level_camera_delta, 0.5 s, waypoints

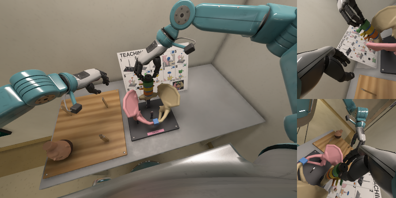R -1 310 334, 0 100 0, -98 0 -22, 36, tips 15 21 125, 24 72 125, 6 72 126. L -207 356 314, 2 95 32, -50 29 -82, 32, tips 15 -23 125, 23 -70 126, 7 -70 125. Base. Head -15 55. Camera 576, 0 82 57, 100 0 0

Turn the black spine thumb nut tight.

R498501500500377500501t500499500i500500500m500500500 L500500500500500500499t500500500i500500500m500499500 B500500500
